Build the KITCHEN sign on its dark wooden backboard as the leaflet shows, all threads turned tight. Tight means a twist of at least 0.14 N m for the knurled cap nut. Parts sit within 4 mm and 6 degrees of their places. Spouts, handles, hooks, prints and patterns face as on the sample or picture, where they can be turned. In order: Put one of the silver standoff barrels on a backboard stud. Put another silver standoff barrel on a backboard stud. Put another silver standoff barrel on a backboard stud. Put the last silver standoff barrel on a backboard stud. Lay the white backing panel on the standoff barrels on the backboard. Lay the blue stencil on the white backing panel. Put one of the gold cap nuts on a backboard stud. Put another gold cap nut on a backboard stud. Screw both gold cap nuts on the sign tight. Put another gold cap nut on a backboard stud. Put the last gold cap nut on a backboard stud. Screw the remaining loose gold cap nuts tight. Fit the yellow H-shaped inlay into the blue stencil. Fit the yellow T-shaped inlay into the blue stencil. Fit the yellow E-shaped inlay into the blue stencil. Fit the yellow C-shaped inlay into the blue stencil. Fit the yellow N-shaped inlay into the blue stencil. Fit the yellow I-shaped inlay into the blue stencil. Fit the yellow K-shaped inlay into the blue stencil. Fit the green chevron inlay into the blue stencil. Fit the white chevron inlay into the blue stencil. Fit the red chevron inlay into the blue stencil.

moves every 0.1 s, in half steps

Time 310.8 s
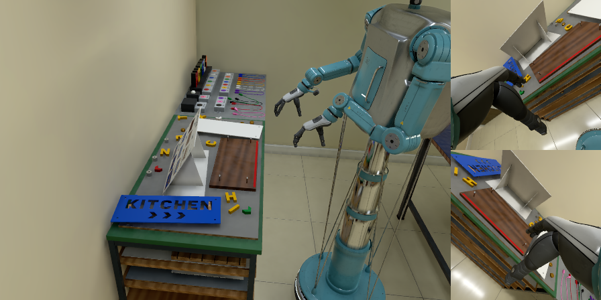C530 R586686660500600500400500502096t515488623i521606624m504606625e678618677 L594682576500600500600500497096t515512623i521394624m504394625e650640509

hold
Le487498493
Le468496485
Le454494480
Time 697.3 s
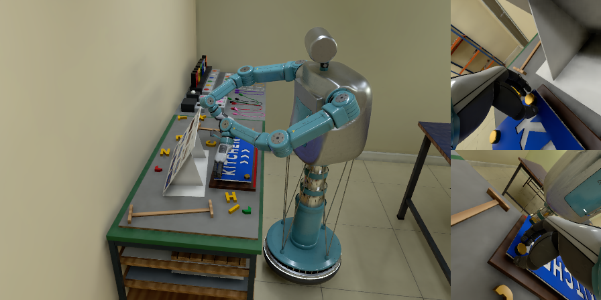C530 R510730688503600499599497486036t515522624i524572625m507572625e536659727 L499730591499600497525503597035t515478624i524428625m506428625e562679571

R500500500502506500500t500509500i500491500m500490500 L498500500500506500500t500490500i500509500m500510500
R500500500502510500500t500506500i500493500m500494500 L498500500500516500500t500489500i500511500m500510500
R500500500500512500500t501510498i499495499m500496499 L500498500500534500500t500494499i499502500m500503499
R500500500500518500500t502520493i498491497m499492496 L500500500500556500500t501484495i498505498m500506496
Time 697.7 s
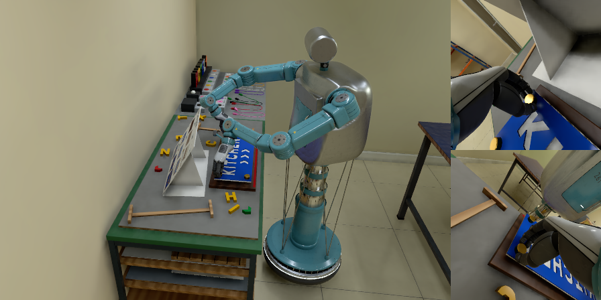C530 R510730688503600500598497480023t515529624i524566625m507566625e537659728 L499730591499600497537503593021t515472625i524436625m506435626e563680567

R500500500500532500500t503530488i498486495m499486494e508496521 L500500500500578500500t503473489i498510496m500512494e521492420
R500498500500542500500i498486495 L500500498500592500500t503470487i498513495m499514493
R500498498498546500500t505529488i498484495m499485494 L500498498500598500500t503470487i498514495m499516493
R500498498498542500500t507529488 L500498498500590500500
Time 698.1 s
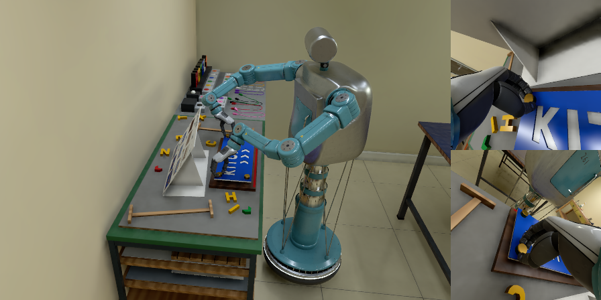C530 R510730689503600499587497452018t510532623i524564625m506565624e539659733 L499731592497600498588504547018t516469624i523436624m505436624e568678550

R500500500500486500500t509529488 L500500500500472500500e488504525
Ri497486495
hold
hold
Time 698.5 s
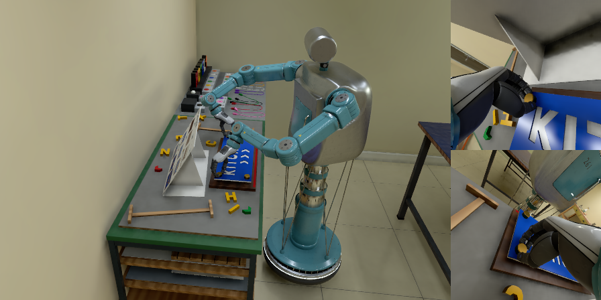C530 R510730688503600499592497461018t512531623i524564625m505563624e538659732 L499731592498600498577503564018t516469623i524436624m505436625e567678552

R500500500
R500500500500508500500 Lt501477491i499511497m500512495
R500498500500526500500 Lt500480493i499509497m501511496
R500498498500540500500t509529488i497485495
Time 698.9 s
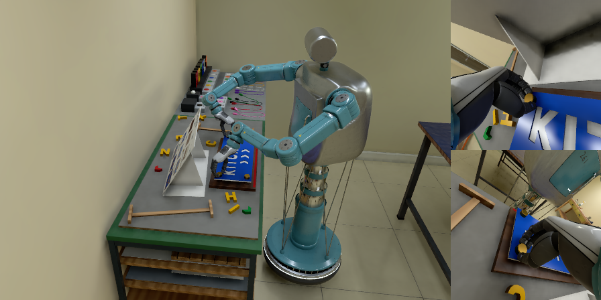C530 R510730688503600499587497450018t511531623i525564625m505564624e539659734 L499731592498600497577503564018t516469624i524436624m506436625e567678553

R500498498500542500500 Lm500511496
R500498498500532500500
R500498498498518500500
Rt512529488m500487494
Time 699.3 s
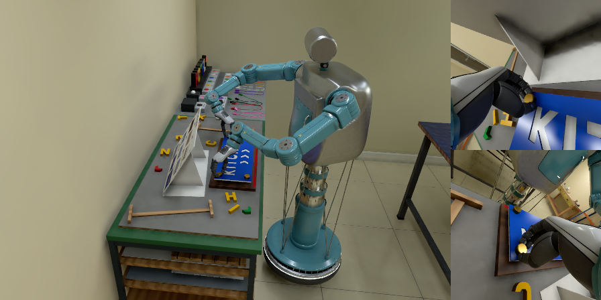C530 R511730688503600498576497435017t510532623i525564625m505564624e542660739 L499731592498600497577503564019t515469624i524436624m506436625e567678553

hold
Rt513528489
hold
L500500498500504500500
L500498496500510500500
Rt514527489m500488495 L500498496500526502500
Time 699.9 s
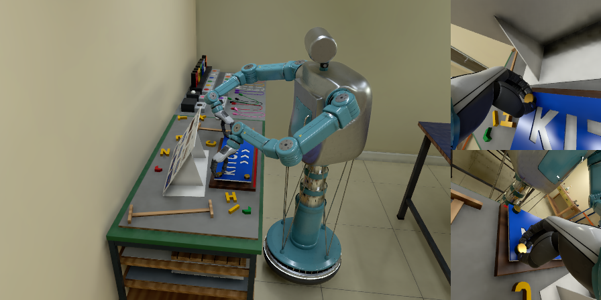C530 R510730688503600498576497435017t511531623i525564625m506564624e542660739 L499731592498600497579503561019t515470624i524436624m506436625e567678552

L500498496502544502500t502478492i498510497m500512495
L500498496502570500500t502474490i498511497m500513494
L498500496500590500500t502471488i498513496m500515493e530470431
Re496492498 L500500498500602500500t503470488
